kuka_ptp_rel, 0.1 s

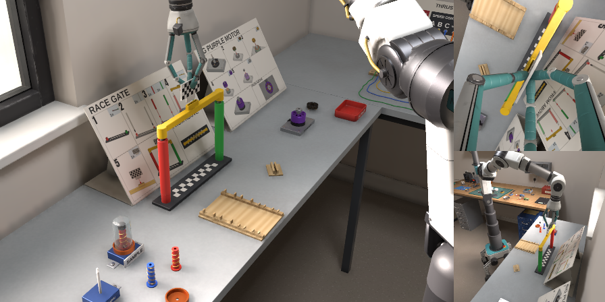R joints -11 118 -30 68 138 -72 15, 282 -799 317, -5 11 -99, 60 -79 -12, 2, tips 0 -8 199, 7 4 198, -4 5 198. Torso joints 488. Base. Camera 631 589 957, -27 -82 -51, -95 31 1

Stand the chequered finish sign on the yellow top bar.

PTP_REL {A1 -0.61, A2 -0.43, A3 0.75, A4 -0.58, A5 -0.27, A6 -0.41, A7 -0.01}
GRIP(0.0)
